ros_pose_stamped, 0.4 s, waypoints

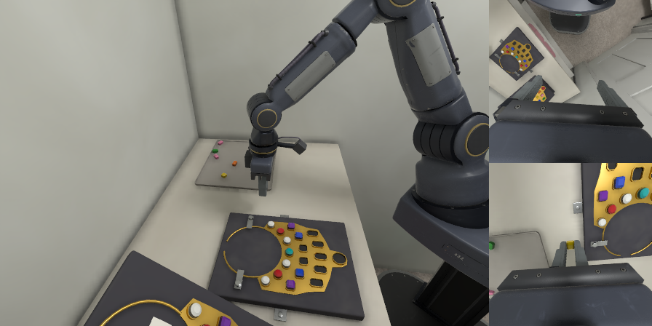R 376 -486 83, 0 0 -100, 77 64 0, 15. L 376 31 467, 0 0 -100, 0 100 0, 110. Base. Camera 722 -117 518, -50 -65 -57, -77 64 -5
right_pose: {position: {x: 0.3765, y: -0.4855, z: 0.0829}, orientation: {x: 0.427, y: 0.904, z: -0.002, w: 0.002}}
right_gripper: {position: 0.0149}
left_pose: {position: {x: 0.3759, y: 0.0306, z: 0.4667}, orientation: {x: 0.000, y: -1.000, z: -0.001, w: 0.001}}
left_gripper: {position: 0.1100}
base: {forward: 0.0000, left: 0.0000, turn_left: 0.000}

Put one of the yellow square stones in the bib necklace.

right_pose: {position: {x: 0.3985, y: -0.3626, z: 0.0763}, orientation: {x: 0.420, y: 0.908, z: 0.001, w: 0.001}}
right_gripper: {position: 0.0000}
left_pose: {position: {x: 0.3760, y: 0.0306, z: 0.4667}, orientation: {x: 0.000, y: -1.000, z: 0.000, w: 0.000}}
